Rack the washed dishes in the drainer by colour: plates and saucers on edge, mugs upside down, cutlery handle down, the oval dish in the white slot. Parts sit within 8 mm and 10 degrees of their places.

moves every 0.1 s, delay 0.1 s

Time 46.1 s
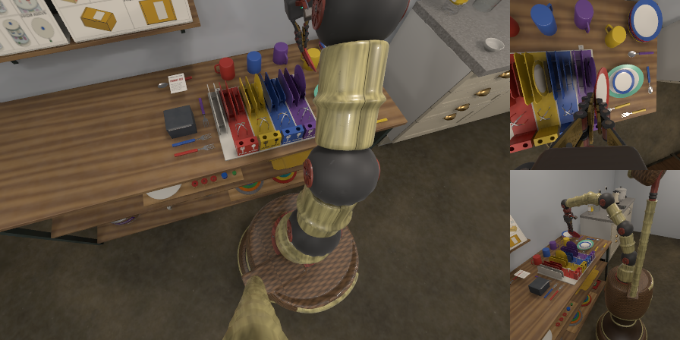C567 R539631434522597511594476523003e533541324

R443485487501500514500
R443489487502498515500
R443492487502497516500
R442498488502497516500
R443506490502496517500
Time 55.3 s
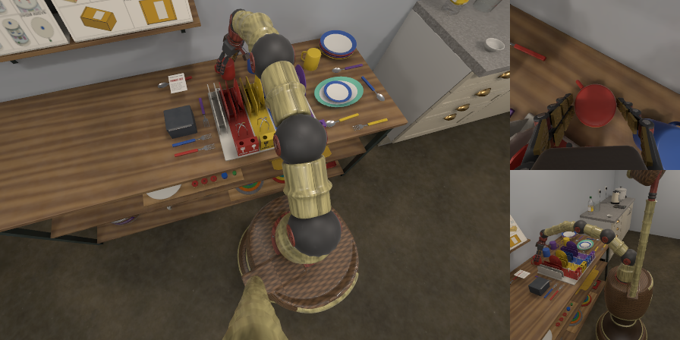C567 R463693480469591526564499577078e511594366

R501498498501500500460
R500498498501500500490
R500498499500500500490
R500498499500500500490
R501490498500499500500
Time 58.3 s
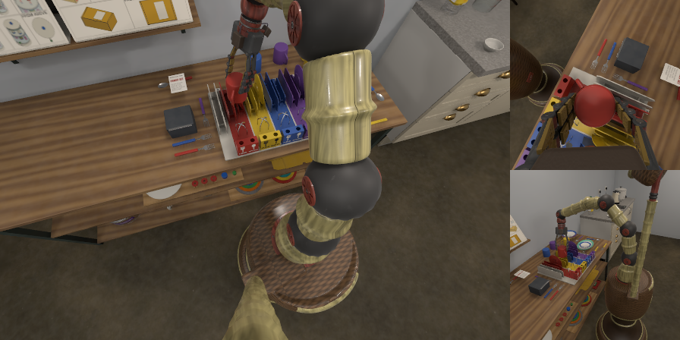C566 R483645399473593476429497570073e525543321

R502541484498481500500
R502542487498481500500
R501541489498482500500
R501539491498485500500
R501529494499490501500
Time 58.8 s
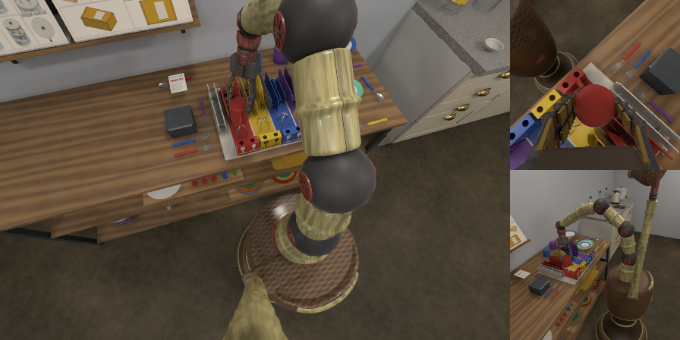C566 R483669390484592464408500540073e520551330

R501513497500495501500
hold
hold
hold
R502502501501500499500
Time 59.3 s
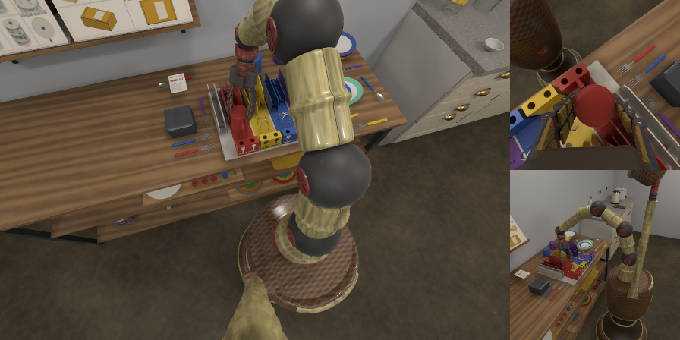C566 R484675389486592463406499533073e519553331

R503507501
R502515500501500499500
R501521499
R501524499
R501523499
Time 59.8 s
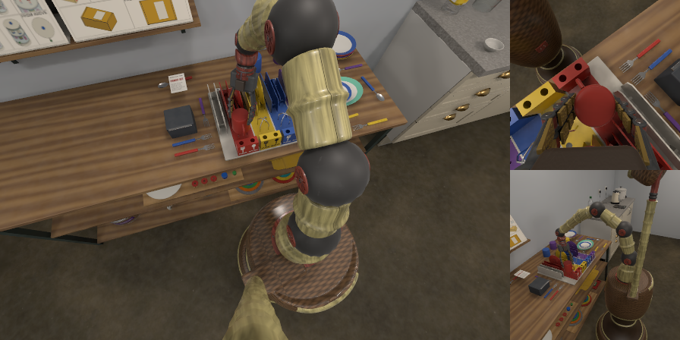C566 R484682390487592464406500533073e518556334

R501519499
R501514499
R501507499
hold
hold
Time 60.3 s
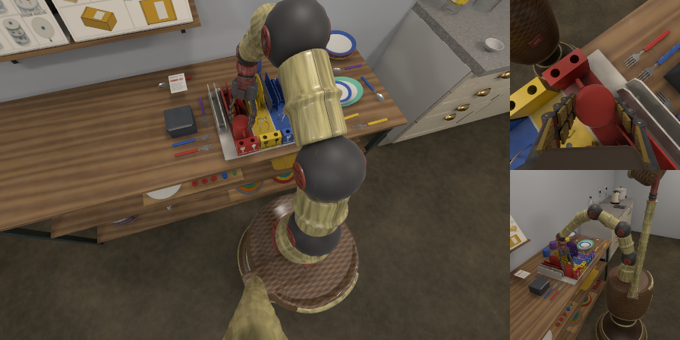C566 R484690390487592464406500533073e517559337

R500500499500500500518
hold
hold
hold
hold
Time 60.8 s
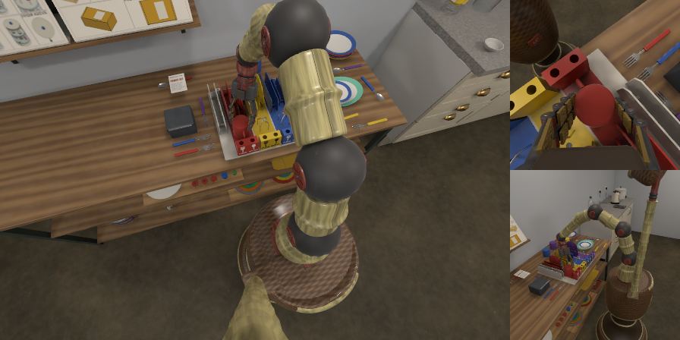C566 R484690390487593464406500533076e517559337

hold
hold
hold
R501496500
R502485503
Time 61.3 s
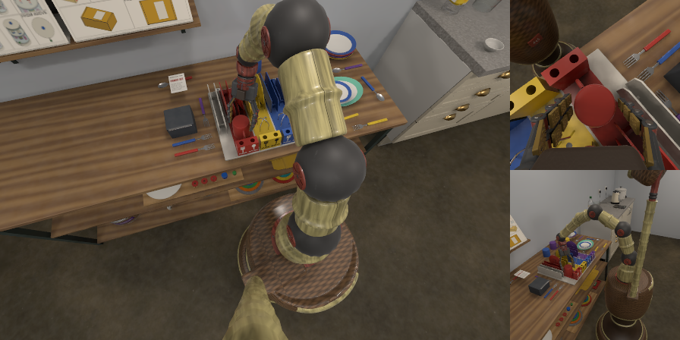C566 R484690390487592464406500533091e517559337

R504471507500501499500
R506461514504502497500
R507458520509503495500
R507457529513503493500
R507457536514503491500
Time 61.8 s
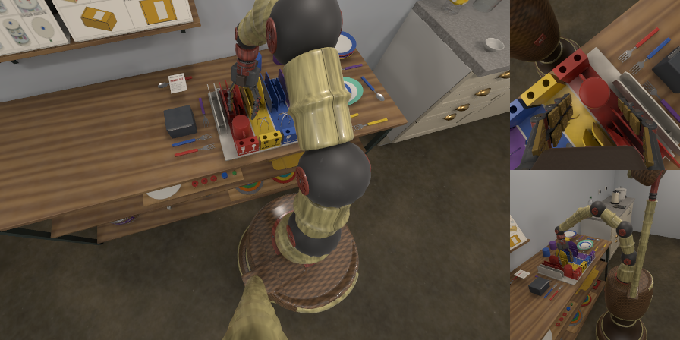C566 R487673399492596475407502537091e519551330

R508461543514503491500
R508464548514503491500
R510471551514502492500
R510477553514501492500
R510486555513500493500
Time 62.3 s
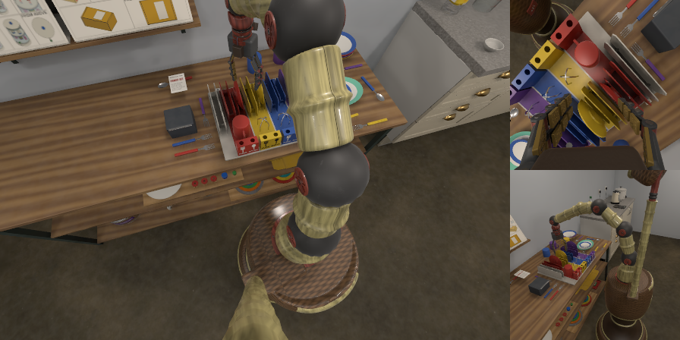C566 R491656423506600499409506542091e518550330

R509493557512499493500
R509502557512498494500
R508510556511497495500
R508517555511495497500
R507522554510494498500
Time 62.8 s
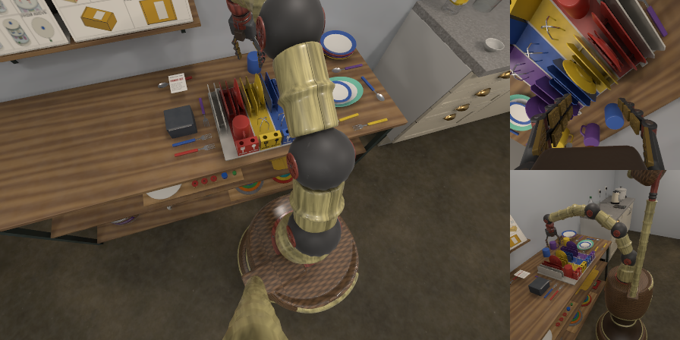C567 R495658452514597517408507539091e515561343

R506526552510494498500
R505529550509493499500
R505530549509492500500
R506531548509492500500
R505532544509492501500
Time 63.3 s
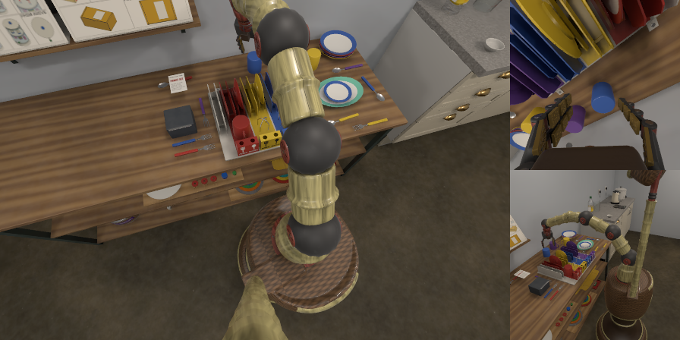C567 R497671475513594531405504530091e514574355

R504531537507493501500
R503519522505496501500
R501507507
hold
hold
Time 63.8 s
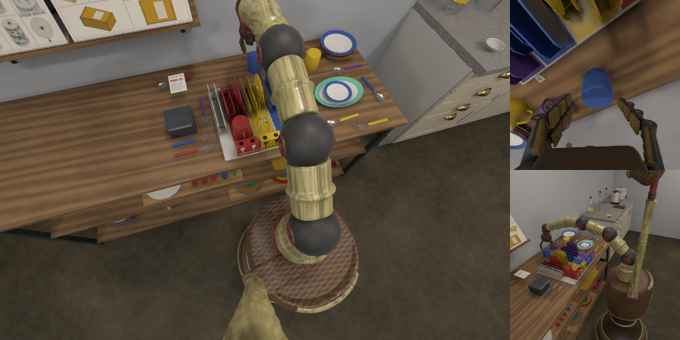C567 R498681488510592539403501523091e515586363

hold
hold
R499500500
hold
hold
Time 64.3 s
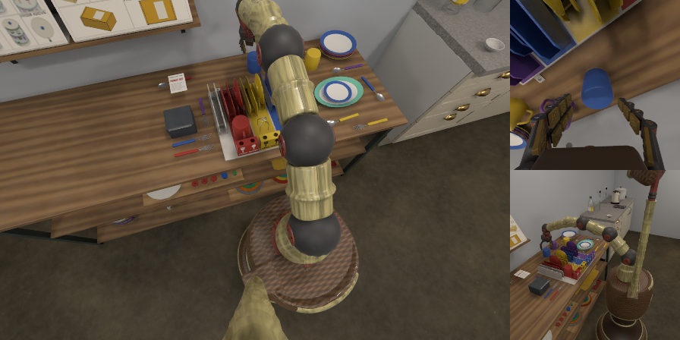C567 R498682488510591539403501523091e515587363

hold
R499509500500499500500
R498518502501498501500
R498523503
R500517505501498500500
R501514505
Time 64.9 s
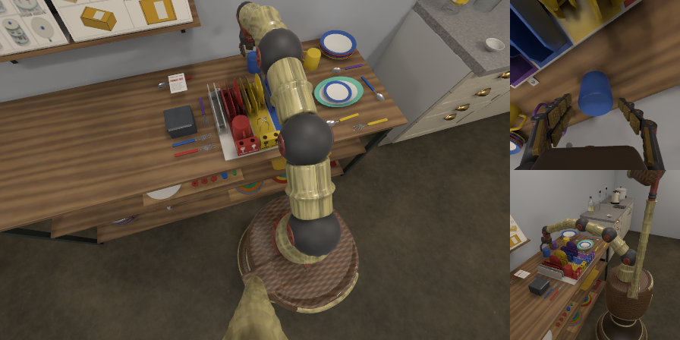C567 R497689490508591540402500521091e515592365

R502513505
R501507503
hold
hold
R500498498
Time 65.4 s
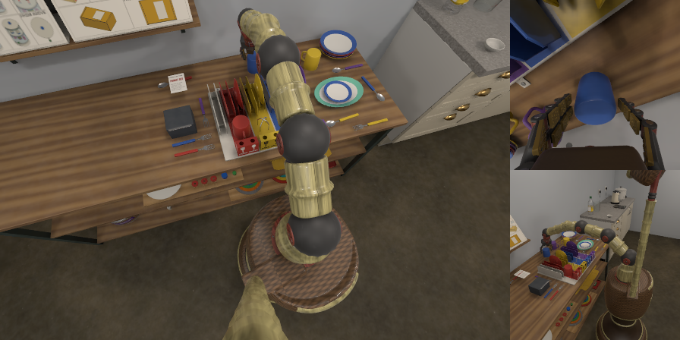C567 R497694492508591540402500519091e515595367

R500499498500500500460
R500499499500500500460
R500498499500500500460
hold
R500498498500500500460
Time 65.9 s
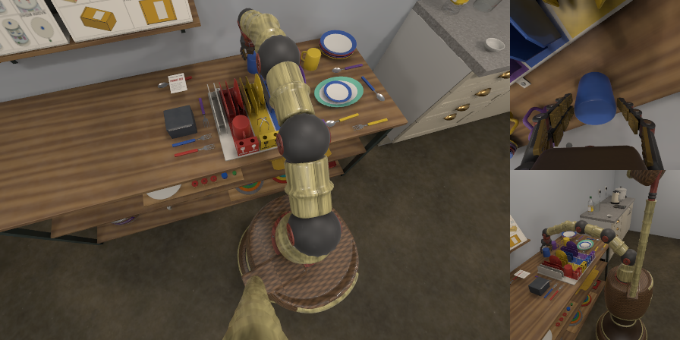C567 R497694492508591540402500519081e515596367

R500498498500500500460
R500498498500500500490
R500498498500500500490
R500498498500500500490
hold
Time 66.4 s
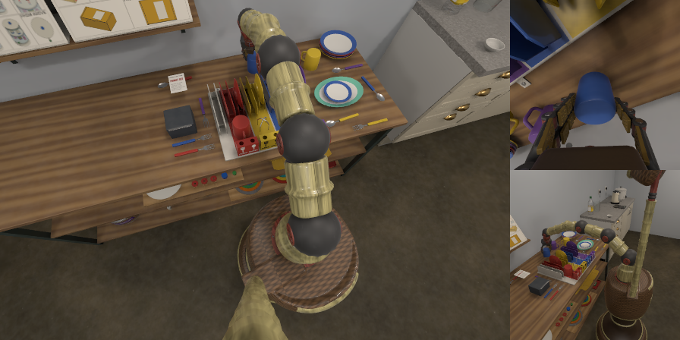C567 R497694492508591540402500519072e515595367

R500496498500501500500
R501485498500503500500
R502471497500505501500
R505461491500511501500
R508462484499517501500
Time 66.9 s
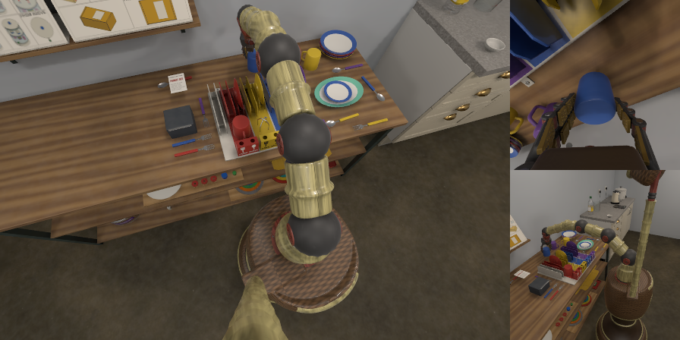C567 R498687491509591539403499525072e515590365

R510464481499521500500
R511466481498521500500
R511466480498521500500
R512466480499521500500
R512466480499521500500
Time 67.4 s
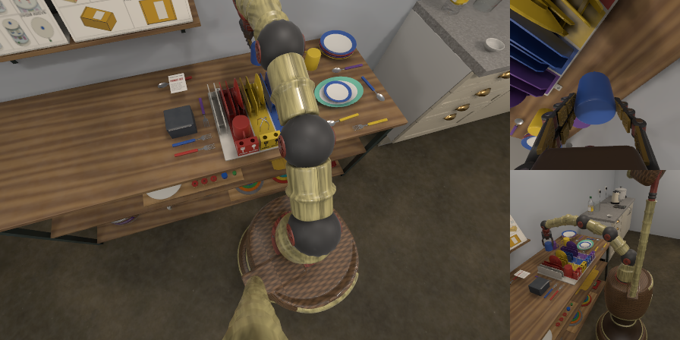C567 R504671482521592532418499557072e515581360

R512467478499521500500
R512470477499521500500
R512472475499521500500
R512475472499521500500
R513478469500521500500
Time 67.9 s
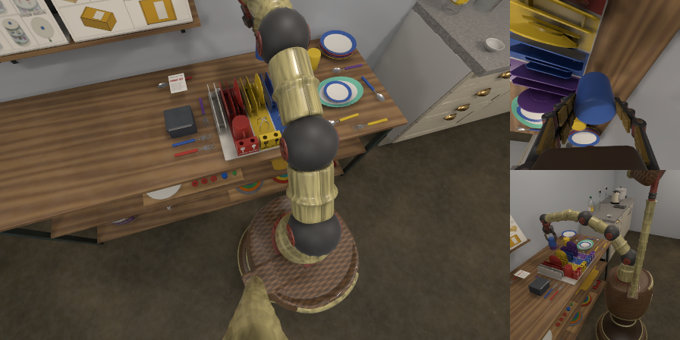C567 R510656472531593521444499583072e515572355

R513481468500521500500
R513484467500521500500
R512487466499521500500
R511490465499521500500
R511493465499522501500
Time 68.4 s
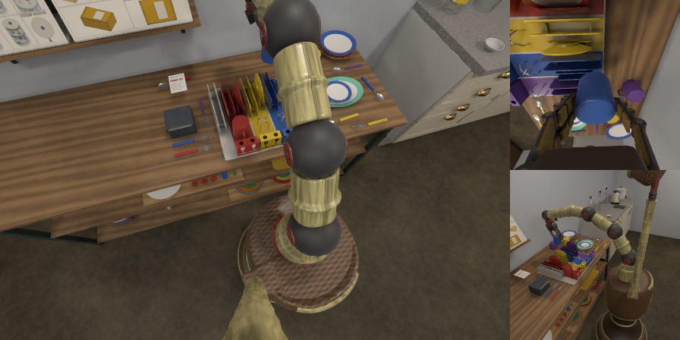C567 R516649456536593510477499597072e517563348

R511495465500522500500
R510497465500521500500
R509499466500521500500
R509501466499521500500
R509502466499521500500
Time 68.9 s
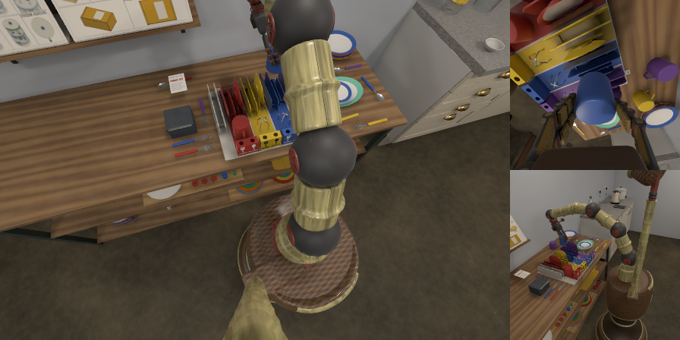C567 R521648439536593497514498599072e520557341

R509502466499521500500
R509503466499521501500
R509503468499521500500
R508504468499521500500
R508506468499521500500
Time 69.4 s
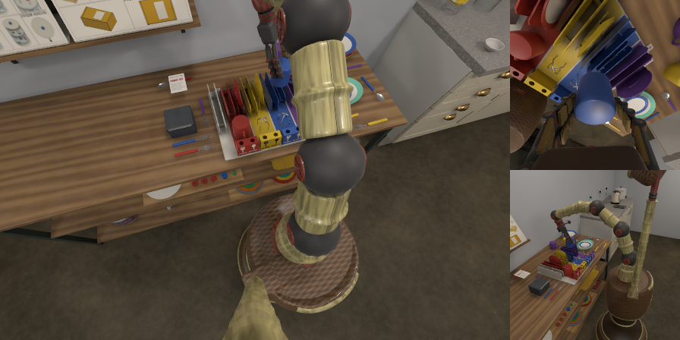C566 R526650423532593483549499587072e524553336

R508507469499521500500
R509509470499520500500
R509513472499520500500
R508517477499521500500
R507522482498521500500
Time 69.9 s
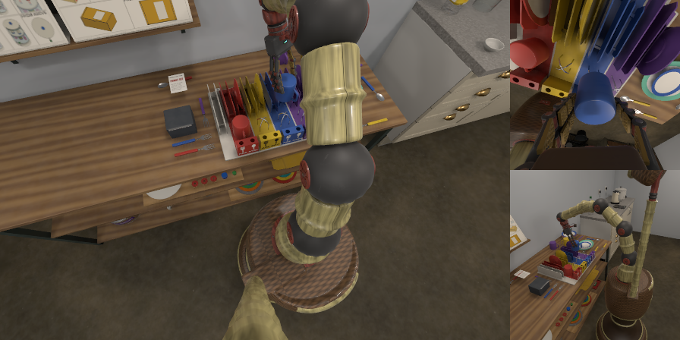C566 R529655410525593473574499567072e527551332

R506527488498520499500
R505529493498520499500
R503530496499518499500
R502528497499515500500
R501518497500509500500
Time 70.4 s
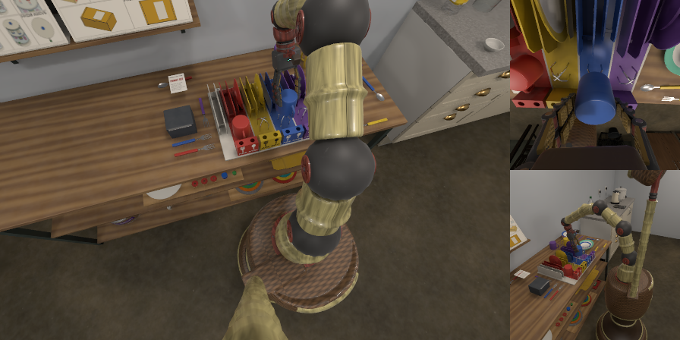C567 R532671404514592462594500534072e531557339

hold
hold
hold
hold
hold
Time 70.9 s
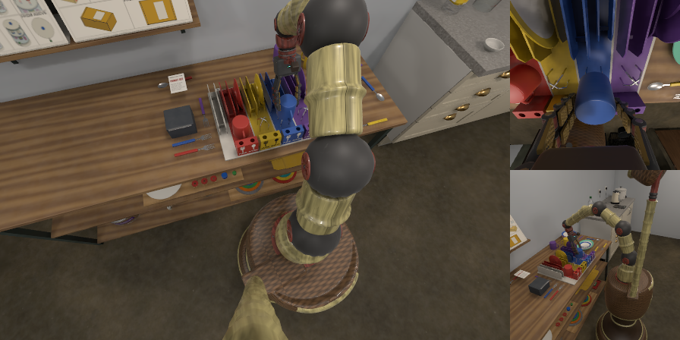C566 R532674404511592462596500529072e532558340

hold
R500497499
hold
hold
hold
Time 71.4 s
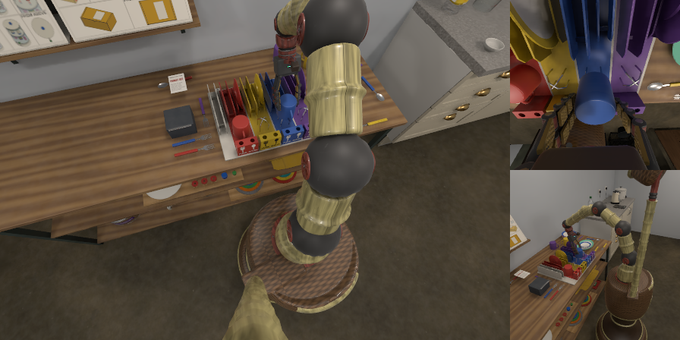C566 R533674404511592462596500529072e532558340

R499504499499500500500
R498510500
R498518500
R499522500
R500525498
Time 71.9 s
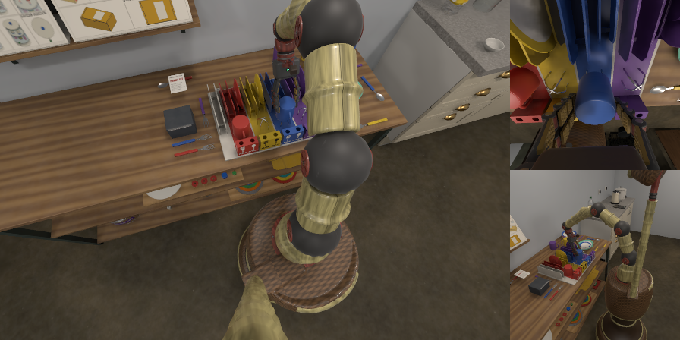C567 R532681404511591460596500529072e531562343

R500523498
R500518499
R500514499
R499507499
hold
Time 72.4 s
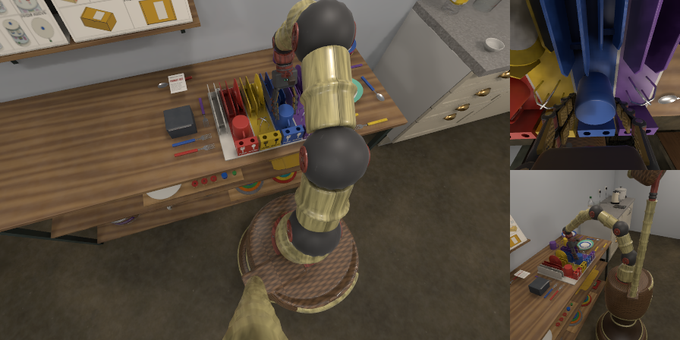C567 R532691404512591461596500529072e531566346

hold
hold
R500499498500500500519
hold
hold
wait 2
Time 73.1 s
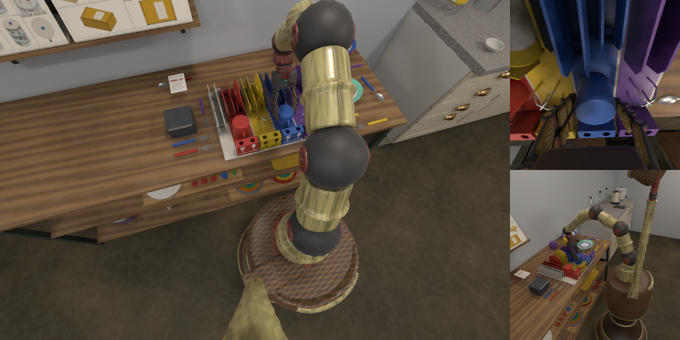C567 R532691404512591461596500529079e531566346

hold
hold
hold
R499491501
R498480504
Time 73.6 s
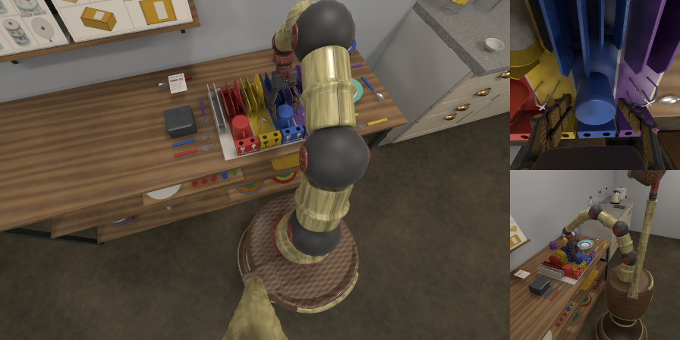C567 R532690404512591460596500529091e531566346

R497471507
R497468507
R498475505
R499487502
R499496500
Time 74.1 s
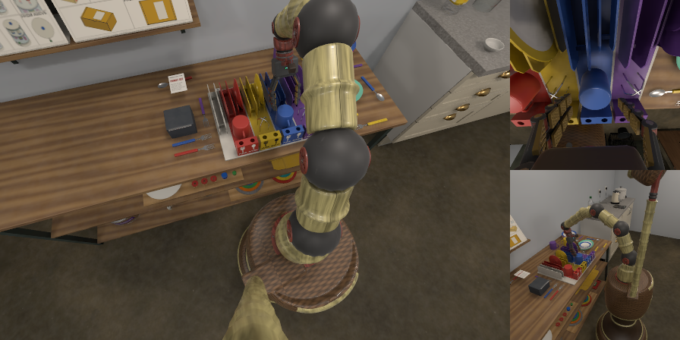C566 R531679408512591461596500529091e531562344

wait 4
R500498498
hold
R500498498
hold
hold
R488485508502498503460
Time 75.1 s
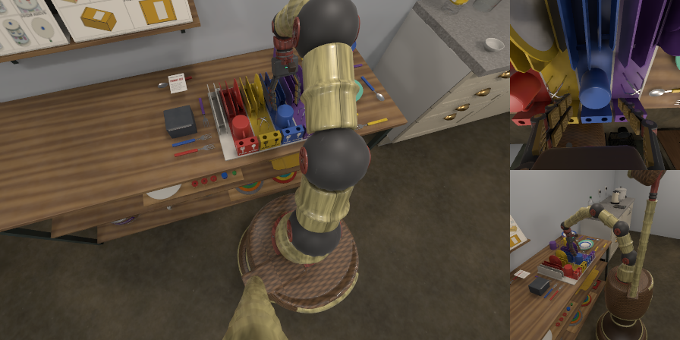C567 R531679407512591461596500529091e531562344

R476472517505496507460
R466464525508495511460
R462466526509494514500
R459468529510493515460
R458470531510493515460
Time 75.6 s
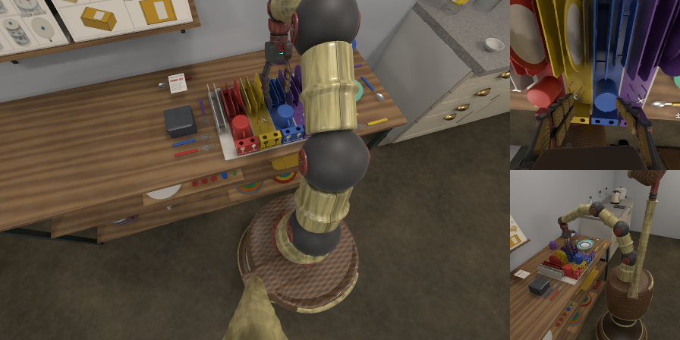C566 R517665418499596471592512537074e529558342

R457477533510493515460
R456484535511493515467
R455493536511493514500
R454499537512493514500
R455507537512492514500
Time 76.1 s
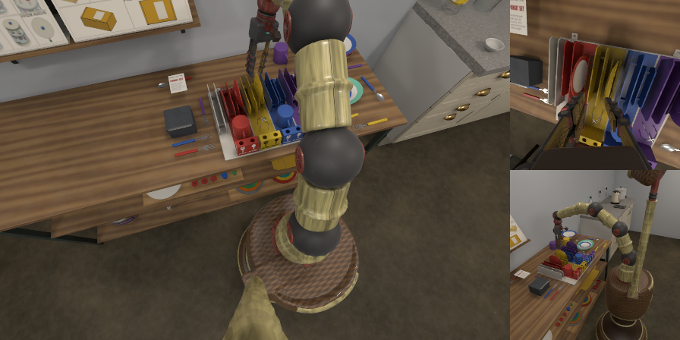C566 R495657435478597486582526552030e525561346

R457511538512492513500
R459515538512493513500
R459518538512493513500
R459520537513492513500
R459522536513492512500
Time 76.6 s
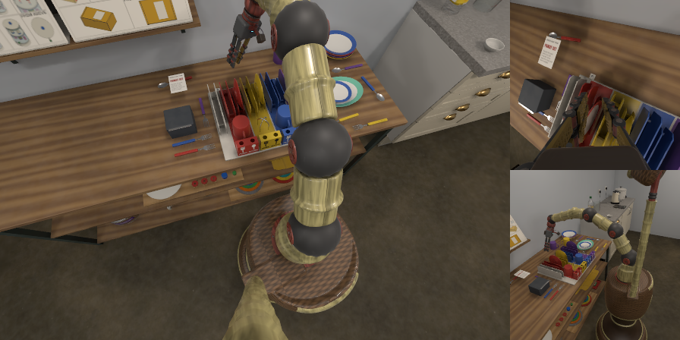C567 R473665455458591500567531568028e521574356

R459522534514492512500
R458523532514492512500
R456523530513491511500
R455524527513491511500
R453525523514491511500
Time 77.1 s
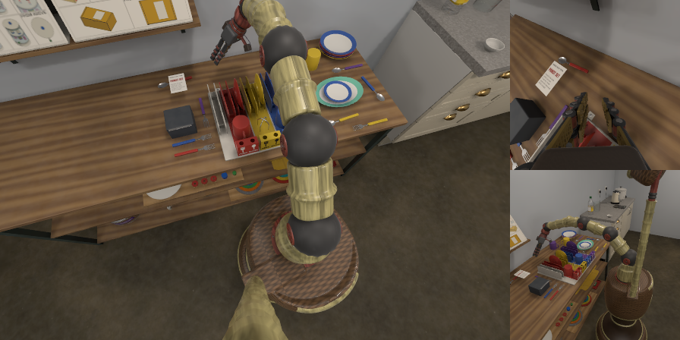C567 R451676472441580510549526583028e515595367

R452526517514491511500
R449525509514490511500
R449525502513490511500
R452526498513491510500
R459526497511493509500
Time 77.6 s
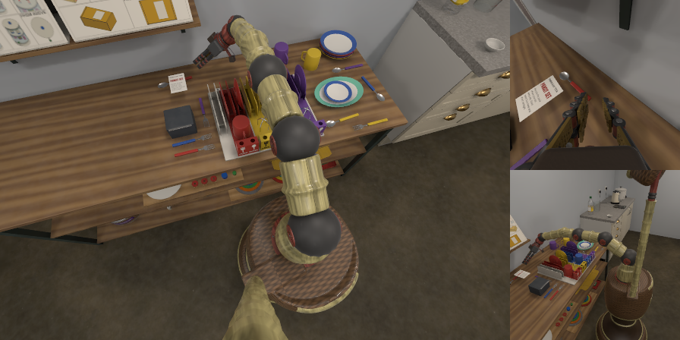C567 R426689478425565514529514595028e507617371

R476517497507496506500
R492507498
hold
hold
hold
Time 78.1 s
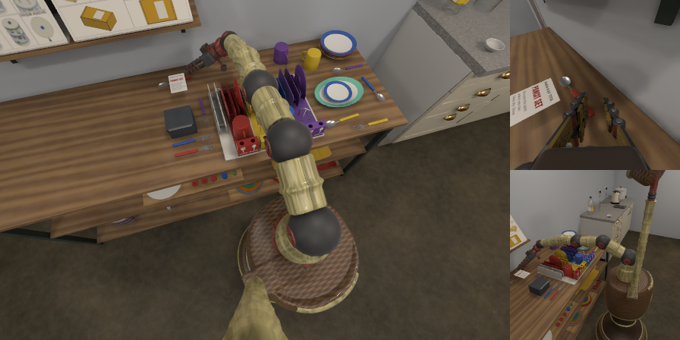C567 R417695477421559515524507597028e505624371

hold
hold
R501499498
hold
hold
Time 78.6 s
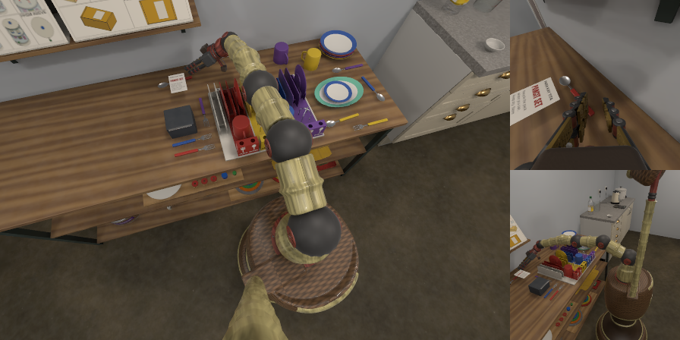C567 R417696477421559515524507597028e505624371

hold
R496504498501499500500
R491510498
R491514498
R496509499
R505504500
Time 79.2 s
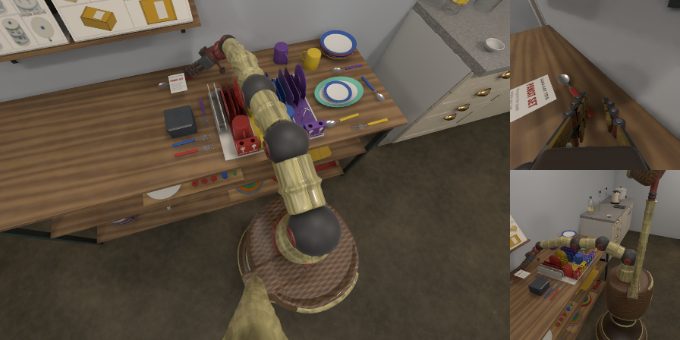C567 R415701478421559515523507597028e503630372

R513499503
R520500506
R525500508
R529500509
R531500509
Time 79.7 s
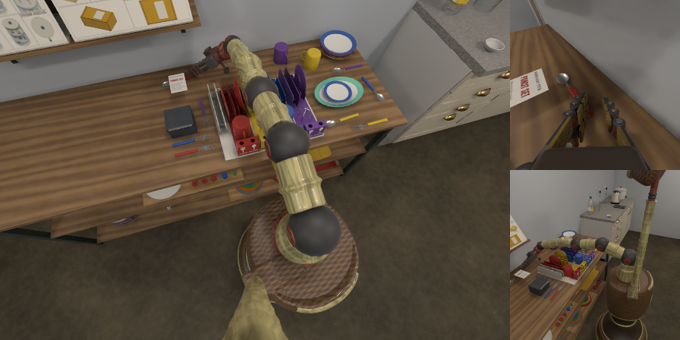C567 R422701481420559515523507597028e508633374

R533500510e515516510
R534500510
R535500511
R535500510
R536500508500500498500
